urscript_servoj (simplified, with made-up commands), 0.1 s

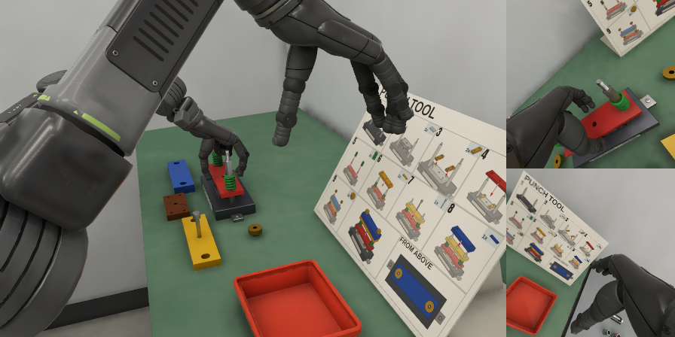R joints 130 31 -74 57 -101 98 -155, 614 -248 327, 0 0 -100, 100 0 0, 96, tips 15 -12 123, 21 106 124, 4 106 125, -13 107 122, -28 104 102. L joints 123 54 -105 101 76 -67 49, 582 265 68, 0 2 -100, -100 2 0, 57, tips 16 -9 124, 24 -82 126, 6 -82 126, -10 -42 58, -22 -41 52. Torso joints 182. Base. Camera 420 -660 483, 22 89 -40, 96 -27 -7
right: servoj([2.2697, 0.5360, -1.2953, 1.0003, -1.7698, 1.7023, -2.7025])
right: rq_move(0)
right: set_thumb([0.015, -0.012, 0.123])
right: set_index([0.021, 0.106, 0.124])
right: set_middle([0.004, 0.106, 0.125])
right: set_ring([-0.013, 0.107, 0.122])
right: set_little([-0.028, 0.104, 0.102])
left: servoj([2.1457, 0.9481, -1.8337, 1.7638, 1.3244, -1.1617, 0.8624])
left: rq_move(103)
left: set_thumb([0.016, -0.009, 0.124])
left: set_index([0.024, -0.082, 0.126])
left: set_middle([0.006, -0.082, 0.126])
left: set_ring([-0.010, -0.042, 0.058])
left: set_little([-0.022, -0.041, 0.052])
set_torso([0.182])
set_base([0.000, 0.000, 0.0000])

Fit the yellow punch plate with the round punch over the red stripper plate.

right: servoj([2.2635, 0.5386, -1.2964, 1.0065, -1.7699, 1.6991, -2.6992])
left: servoj([2.1948, 0.9606, -1.8365, 1.7870, 1.3600, -1.1950, 0.8571])
left: rq_move(71)
left: set_thumb([0.016, -0.005, 0.124])
left: set_index([0.024, -0.088, 0.126])
left: set_middle([0.006, -0.088, 0.126])
left: set_ring([-0.010, -0.041, 0.063])
left: set_little([-0.021, -0.039, 0.057])
set_torso([0.184])
set_base([0.000, 0.000, 0.0002])
